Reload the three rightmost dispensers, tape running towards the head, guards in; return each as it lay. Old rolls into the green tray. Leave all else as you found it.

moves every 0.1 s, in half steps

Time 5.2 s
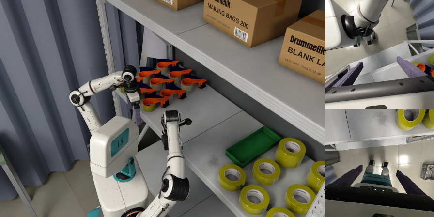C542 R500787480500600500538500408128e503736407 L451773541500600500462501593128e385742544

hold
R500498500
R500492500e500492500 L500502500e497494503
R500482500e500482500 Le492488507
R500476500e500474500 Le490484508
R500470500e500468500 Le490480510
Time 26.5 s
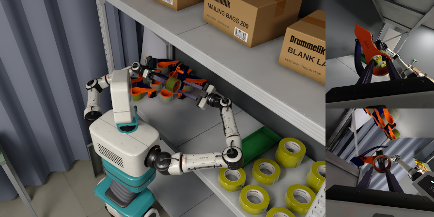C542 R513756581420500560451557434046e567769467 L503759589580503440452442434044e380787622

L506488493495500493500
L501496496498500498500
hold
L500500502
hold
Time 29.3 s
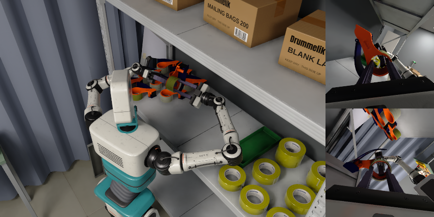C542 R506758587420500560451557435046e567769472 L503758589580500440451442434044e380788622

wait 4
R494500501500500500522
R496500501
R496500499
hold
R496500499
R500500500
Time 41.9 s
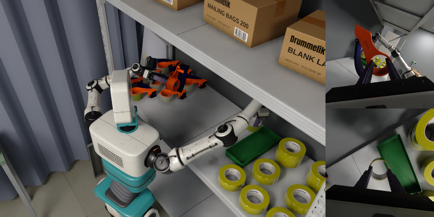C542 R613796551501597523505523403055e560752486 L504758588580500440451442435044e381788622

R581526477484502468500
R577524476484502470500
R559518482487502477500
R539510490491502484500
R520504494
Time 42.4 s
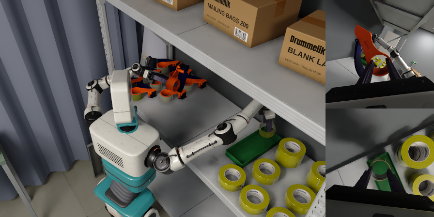C542 R629801547522597512507511401055e560754490 L504758588580500440451442435044e381788622

hold
R500500500500500498500
hold
hold
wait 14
R495508497499500504500
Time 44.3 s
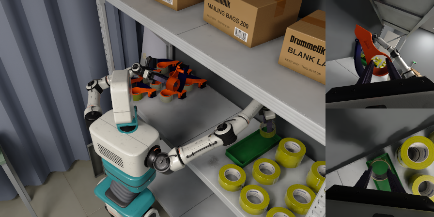C542 R629801547523597512507511401055e560754489 L504758588580500440451442435044e381788622

R490518492496500507500
R488536491494500511500
R490550492494500511500
R493554496496500509500
R498546498497500505500
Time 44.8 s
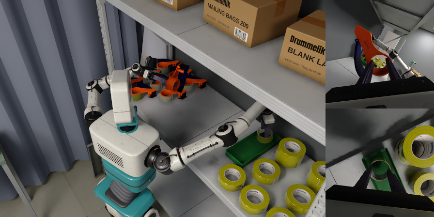C542 R627811545515599508506507400055e562758490 L504758588580500440451442435044e381788622

R500530500499500504500
R500514500
R500504500500500500500
hold
hold
hold
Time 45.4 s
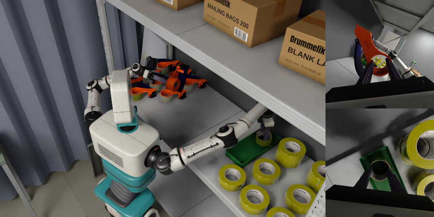C542 R627816545513599507506506400055e562760491 L504758588580500440451442435044e381788622

R500500500
R500500500500500500490
R500500500500500500490
R500500500500500500490
hold
hold
R500500500500500500485
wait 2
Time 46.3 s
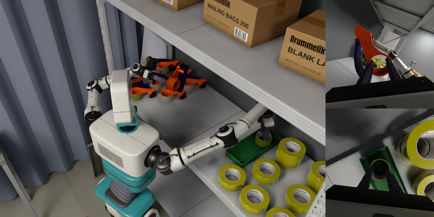C542 R627816545513599507506506400045e562760491 L504758588580500440451442435044e381788622

hold
hold
R500498500
R500486498
R500470492
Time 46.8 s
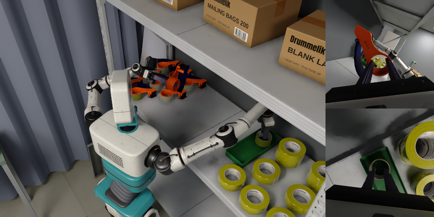C542 R627814544513599507506506400030e562760491 L504758588580500440451442435044e381788622

R494460472498500502500
R489456446497500505500
R486462421496500509500
R484472406496500509500
R482486402496500509500
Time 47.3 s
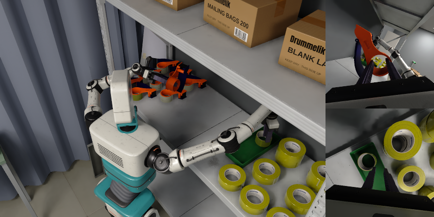C542 R624804526507600504506504400030e562755479 L504758588580500440451442435044e381788622

R483498400496500509500
R483506400494500507500e498506416
R482512402497500505500
R482516404497500505500
R484516406497500505500
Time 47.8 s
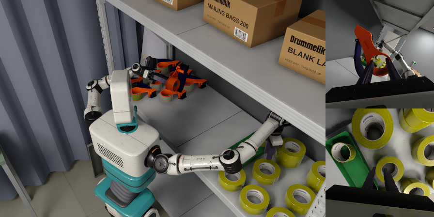C542 R619807499502600501506501400030e562759455 L504758588580500440451442435044e381788622

R488512426497500505500
R492508451
R495504476
hold
hold
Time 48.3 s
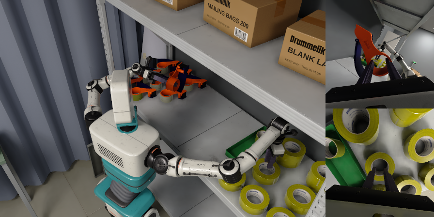C542 R618808489500600500506500400030e561764446 L504758588580500440451442435044e381788622

hold
hold
hold
hold
hold
hold
R502500500
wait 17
R500502498
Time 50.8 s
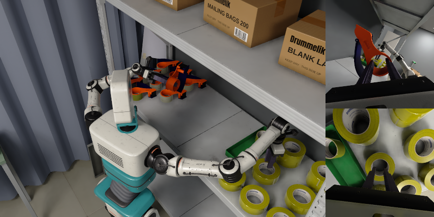C542 R618808490500600500506500400030e561764446 L504758588580500440451442435044e381788622

R500512500
R498524500
R498538500
R498546500
R500536500
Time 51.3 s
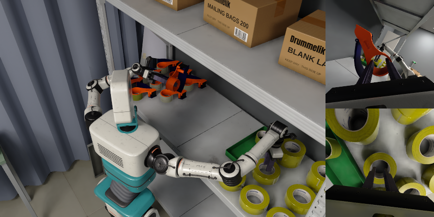C542 R618816490500600500506500400030e561767444 L504758588580500440451442435044e381788622

R500522500
hold
R500502500
hold
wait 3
R500502500500500500538
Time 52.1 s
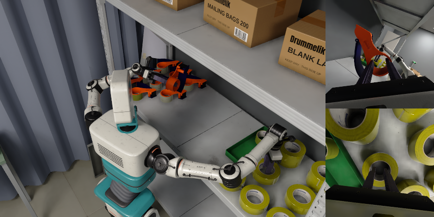C542 R618819490500600500506500400030e561769443 L504758588580500440451442435044e381788622

hold
hold
hold
hold
R500498500
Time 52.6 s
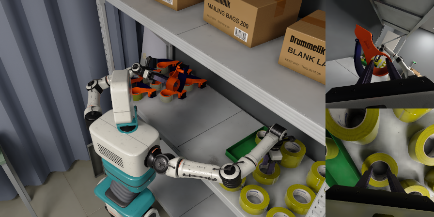C542 R618819490500600500506500400053e561769443 L504758588580500440451442435044e381788622

R500484500
R498466500
R495436505
R485418513502500502500
R465426531505502507500
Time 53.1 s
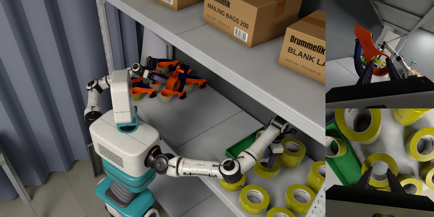C542 R616806491498600501505501400054e561764446 L504758588580500440451442435044e381788622

R446444550508502510500
R431458563508500512500
R424462569509500514500
R421464571511500515500
R421466571511500517500e497480514
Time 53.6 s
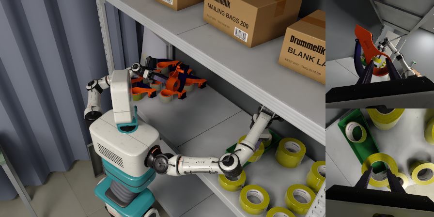C542 R596795509486599510504510401054e561760450 L504758588580500440451442435044e381788622

R421466571511500517500
R422464569513502517500
R426468566514502519500
R431468563517500524500
R434468559521500527500e502498511
